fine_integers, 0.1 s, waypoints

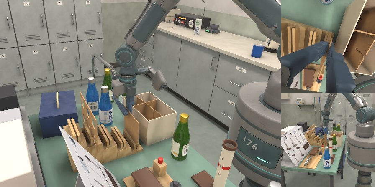R 415 -409 130, -1 0 -100, -99 17 1, 2. Base. Camera 840 244 628, -53 -71 -46, -81 58 3
41509,-40879,12996,20215,-23923,-117,177,0,0,0

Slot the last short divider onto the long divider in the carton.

40881,-40861,20458,17581,-25901,-89,0,8,-4,0
